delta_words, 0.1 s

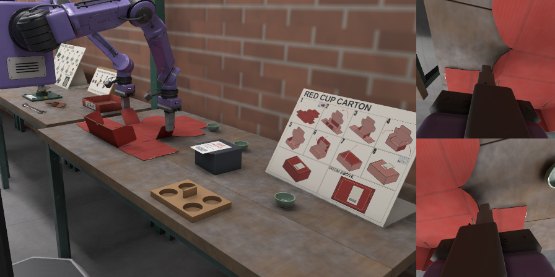R -143 449 1518, 0 100 0, 64 -1 -77, 0. L -368 449 1788, 0 100 0, 64 0 -77, 0. Base. Camera 509, 1 31 95, 100 -2 0

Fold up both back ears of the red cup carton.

R left 21 up 17 away 24 tipaway 0 L right 20 up 17 near 25 tipaway 0 B500500500
